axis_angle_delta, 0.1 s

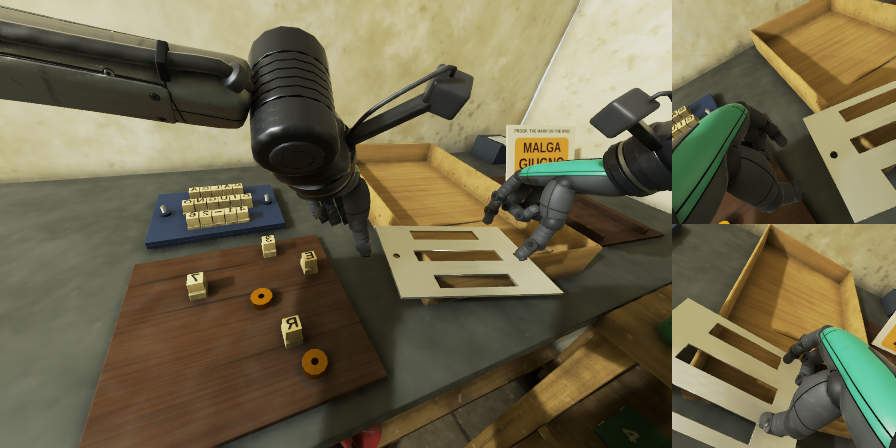R 497 -344 119, 2 17 -99, 99 -11 1, 42, tips 15 8 125, 15 87 125, 6 43 74, -10 40 66, -21 39 60. L 522 -131 114, -4 -36 -93, -99 11 0, 27, tips 15 -18 124, 15 -76 125, 7 -43 74, -10 -40 66, -21 -39 60. Base. Head -13 14. Camera 260 -21 326, 78 -22 -58, -21 -97 9

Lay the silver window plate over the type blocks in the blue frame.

right position: -0.5 -4.3 -0.1; rotation: 0.99 -0.13 0.00 7.2; gripper: 3.2; thumb: 0.0 0.5 0.0; index: 0.0 -0.8 0.0; middle: 0.0 0.0 0.0; ring: 0.0 0.0 0.0; little: 0.0 0.0 0.0
left position: -0.4 -2.2 -0.1; rotation: -0.35 -0.46 0.81 0.1; gripper: 2.8; thumb: 0.0 0.0 0.0; middle: 0.0 0.0 0.0; ring: 0.0 0.0 0.0; little: 0.0 0.0 0.0
base: 0.0 0.0 0.0
head: -0.1 0.0
